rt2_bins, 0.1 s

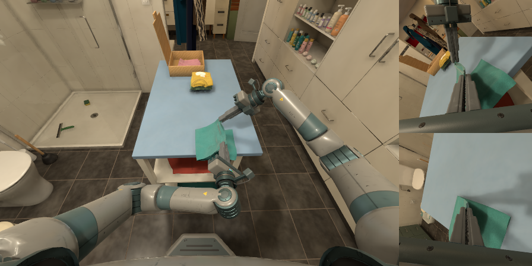R 667 -113 103, 9 68 -73, 11 -74 -67, 3. L 513 -106 95, 96 -9 -26, -23 -75 -62, 3. Base. Head 0 50. Camera 132 -2 637, 64 0 -77, 0 -100 0

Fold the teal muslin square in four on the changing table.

0 128 123 123 134 127 128 248 128 123 123 135 127 125 248 128 128 128 128 128
